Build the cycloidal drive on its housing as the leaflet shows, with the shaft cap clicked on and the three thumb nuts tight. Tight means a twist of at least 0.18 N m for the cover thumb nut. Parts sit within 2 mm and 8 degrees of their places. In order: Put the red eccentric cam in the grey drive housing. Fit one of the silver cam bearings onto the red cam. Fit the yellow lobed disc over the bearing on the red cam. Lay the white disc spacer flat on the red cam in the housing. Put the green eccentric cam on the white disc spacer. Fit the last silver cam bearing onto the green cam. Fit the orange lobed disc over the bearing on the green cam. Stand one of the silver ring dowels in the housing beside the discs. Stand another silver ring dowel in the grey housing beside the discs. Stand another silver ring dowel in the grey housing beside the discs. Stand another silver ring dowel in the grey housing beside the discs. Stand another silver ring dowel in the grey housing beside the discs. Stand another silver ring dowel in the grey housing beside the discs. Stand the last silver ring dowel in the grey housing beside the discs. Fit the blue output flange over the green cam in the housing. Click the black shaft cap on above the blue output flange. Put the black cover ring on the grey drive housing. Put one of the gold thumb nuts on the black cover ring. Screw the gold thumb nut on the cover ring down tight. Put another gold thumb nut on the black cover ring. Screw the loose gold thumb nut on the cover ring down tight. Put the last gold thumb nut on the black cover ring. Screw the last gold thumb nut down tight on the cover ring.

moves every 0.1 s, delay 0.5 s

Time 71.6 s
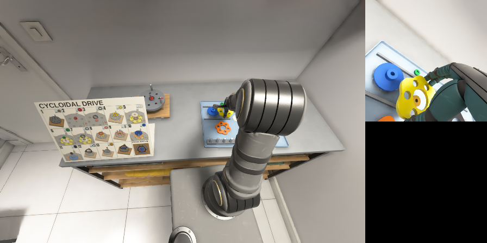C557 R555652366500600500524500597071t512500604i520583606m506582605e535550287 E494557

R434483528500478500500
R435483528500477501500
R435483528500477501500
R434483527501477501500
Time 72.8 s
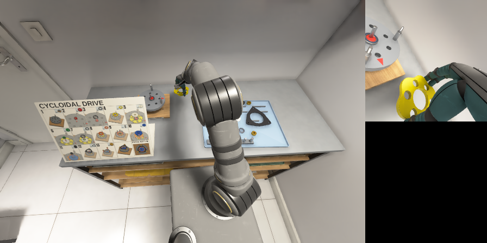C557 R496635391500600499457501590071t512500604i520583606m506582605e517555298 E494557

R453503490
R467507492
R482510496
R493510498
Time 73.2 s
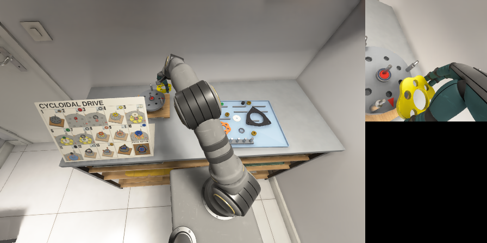C557 R473633393500600499446501584071t512500604i520583606m506582605e509561300 E494557

hold
R501503500
hold
hold
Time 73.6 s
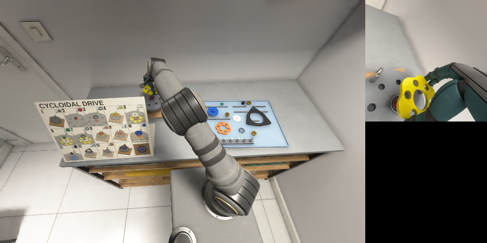C557 R458634390500600500446500584071t512500604i520583606m506582605e502564299 E494557

Rt501508501i500495501m499496500
hold
hold
hold
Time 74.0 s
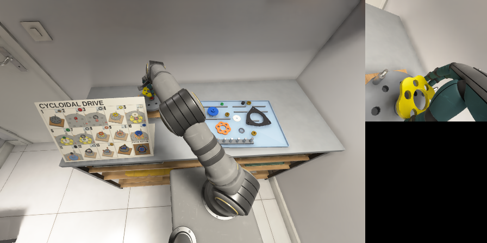C557 R457636390500600500446500584071t512500604i520583606m506582605e500566299 E494557

R502499500
hold
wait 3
R500504499501499499500
R500509499503499498500
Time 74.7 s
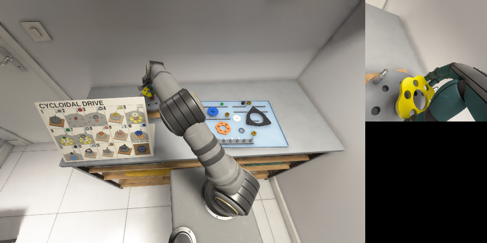C557 R457636390500600500446500584071t513499605i520583606m505582605e500566299 E494557

R499515498504498496500
R499517498505498496500
R500517498505499496500
R501516498504499497500
R501515499
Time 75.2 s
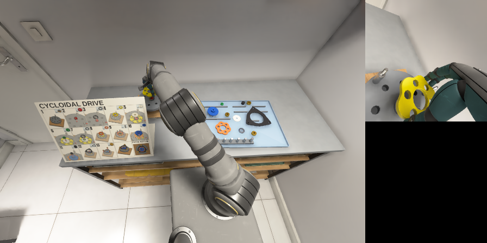C557 R457637389500600500445500584071t513499605i520583606m505582605e501565299 E494557

R501514499
R501512500
R501510500
R501508500
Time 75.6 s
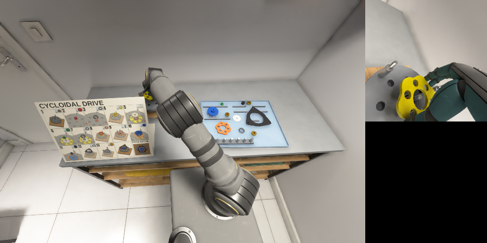C557 R457642389504600506444498583071t513499605i520583606m505582605e499566299 E494557

R501507501t500504500i500498500m500499500
R501505501t499503499
R501505500m500498500
R501505500t500504499i500498499m500497500
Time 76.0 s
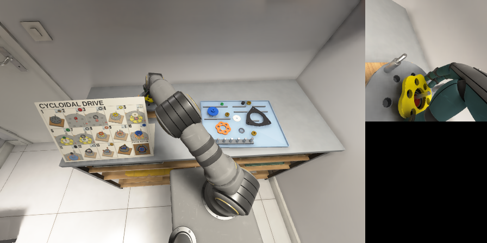C557 R457647389506600507443497582066t513503605i520582606m505579605e498567299 E494557

Rt500505500i500497500m500496501
Ri500496500m500496500
Rt500506500i500495500m500495500
hold
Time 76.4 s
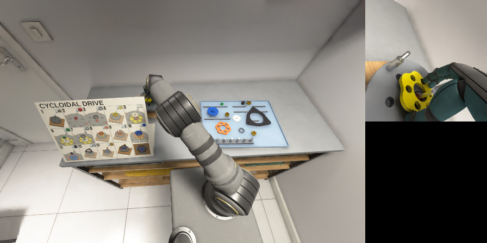C557 R456651388505600508443497582059t513507605i520579606m505578605e498571299 E494557

hold
R501500501500500500500
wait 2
Rt500506499i500497500m500495500
Rt500506500i500497500
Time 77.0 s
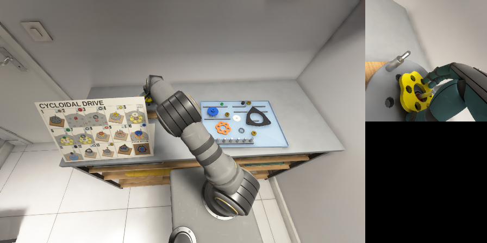C557 R456652388505600508443496582058t513508605i520578605m505577604e498571299 E494557

R501500500500500500500m500495501
Rt500506500
Rm500495500
Rt500506499i500497500
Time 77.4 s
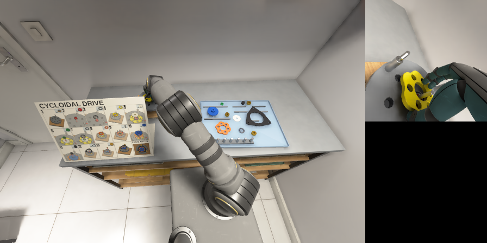C557 R456651388504599509444495582053t513510605i520574606m505576604e498571299 E494557

hold
Rt500503500i500498500m500498500
Rt500500501i499500500m500500501
Rt500499500i500501500m500502500
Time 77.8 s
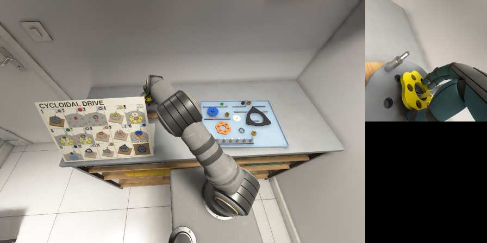C557 R456651388504599510444494582050t513511605i520573605m505574605e498571299 E494557

Rt500498500i500502500m500503500
Rt500498500i500503500m500504500
Rt500497500i500503500m500504500
Rt500489500i500508500m500508501
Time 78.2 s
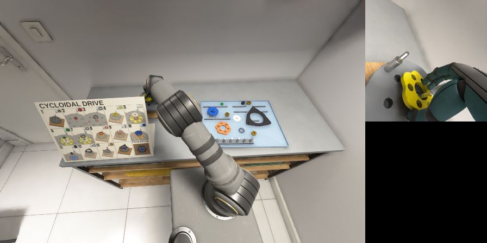C557 R456651388504599510444494582049t513511604i520573605m505573605e498571299 E494557

Rt500485499i500509500m500515500
Rt500484499i500509500m500517500
Rm500508500
Ri500504499m501500500
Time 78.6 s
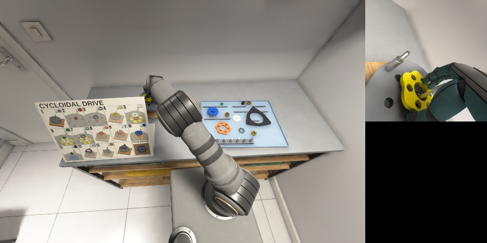C557 R456651388504599509444495582055t513509605i520575605m505576605e498571299 E494557

Rm500496500
hold
Rm500498500
hold
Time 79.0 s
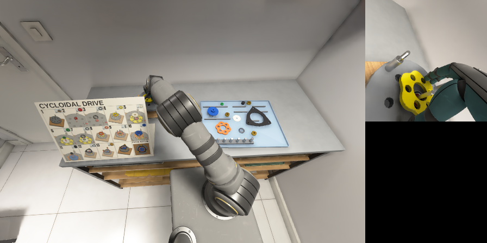C557 R457649389504599509443495582081t513493604i520586605m505592605e499568300 E494557

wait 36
R501501499498500499500
hold
R501499499498500499500
R501495500
R501490500
R501487500
R501485500
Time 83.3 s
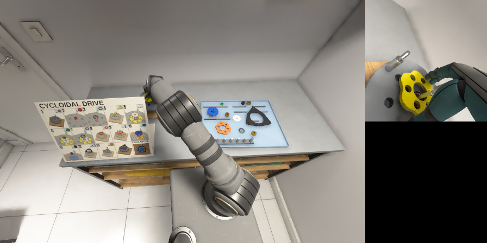C557 R457649389504600509443495582081t513490603i520589604m505589605e498568300 E494557

R501487500
hold
hold
hold
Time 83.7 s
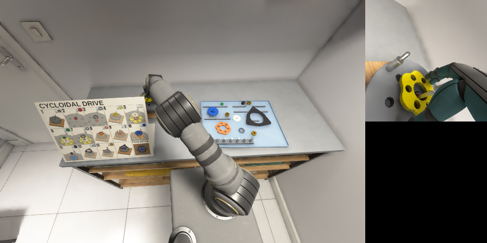C557 R457648389505600507443497582081t513490603i520589604m505589605e498568300 E494557

hold
R497500503496497499500t500501500i500499500m500499500
R494501506492494497500
R491503509488491495500
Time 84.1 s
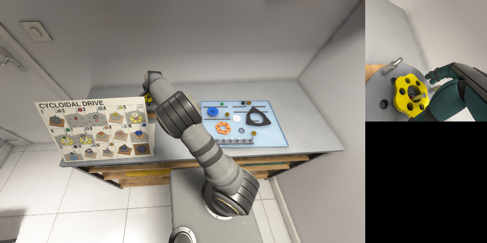C557 R457644389505600507443497582081t513490603i520589604m505589605e498567298 E494557

R491504509487491494500
R493507506490493495500
R497510502494495497500
R500511500
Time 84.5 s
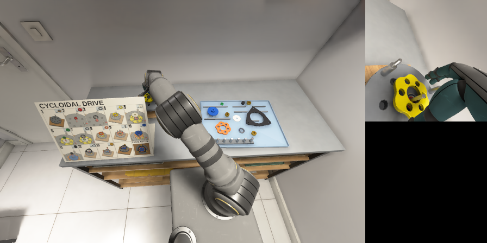C557 R456646388506600506442499582081t513491604i520588605m505588605e498570298 E494557

R502510499
R502507500
R502505500
hold
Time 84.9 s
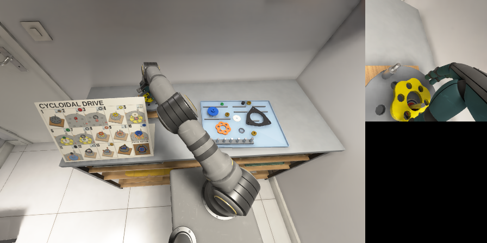C557 R454645391512599493436513575081t513491603i520588604m505588605e497575306 E494557

R502502500
hold
hold
R502503500500501501500t500503501i500497501m500496500
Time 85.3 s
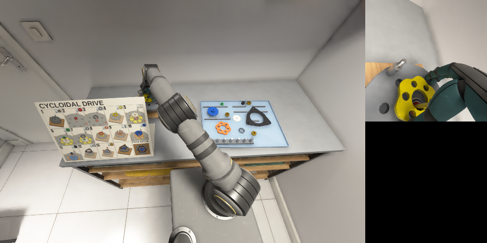C557 R454648391513599493434514574081t513491603i520588604m505588605e497577308 E494557

R502503500500501502500m499495500
R502504499501501504500i500497501
R503504499501501504500m499495501
R503504499501500504500
R503504499501500503500i500499500
Rm500496501
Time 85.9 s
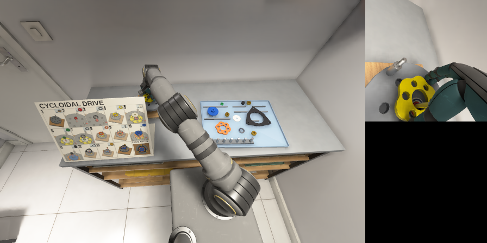C557 R453652390512599493434513574081t513492604i520587605m506588605e497580307 E494557

hold
hold
Rm500496502
Rm500495502
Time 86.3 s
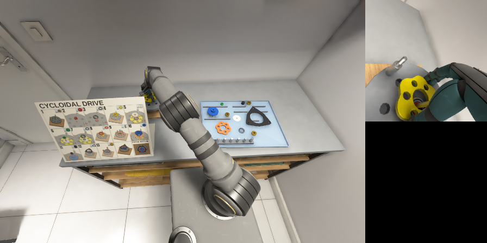C557 R454652390507600495435508575079t513494604i520585605m505585605e498578306 E494557

hold
Rt500505500i500495500m500494500
Rm500496500
Rt500505500i500496500m500496500
Rt500499500i500501500m500495500
hold
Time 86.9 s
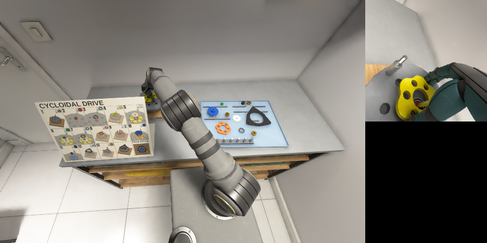C557 R454652390505600497434506575078t513494604i520584605m506585606e499577306 E494557

hold
Rm500494500
Rm500494501
R502503499499501500500t500502500i500499500m500498500
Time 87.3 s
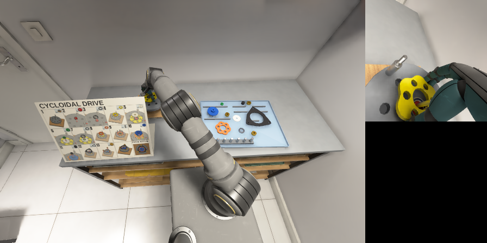C557 R454652390505600497434506575073t513497604i520581605m506583605e499577306 E494557

R502502499499502501500t500507501i500497501m500498501
R502502499500503502500t500509502i500496501m500496501
R503501499501504503500t500508501
R503500499502505504500i500496500
R504499498503506505500m499494500
